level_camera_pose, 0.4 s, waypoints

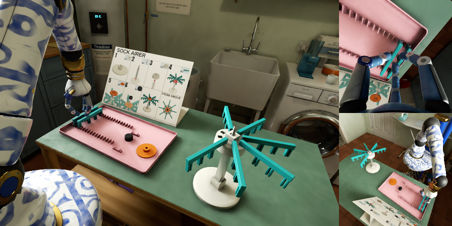R -328 441 677, 0 100 -1, -88 1 47, 23, tips 0 -20 147, 17 10 147, -17 10 146. Camera 514, 4 53 85, 100 -8 0
R418610419500600499412501547023t500500500i500500500m500500500

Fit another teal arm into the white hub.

R418616419500600500412500547023t500502500i499500500m501500500
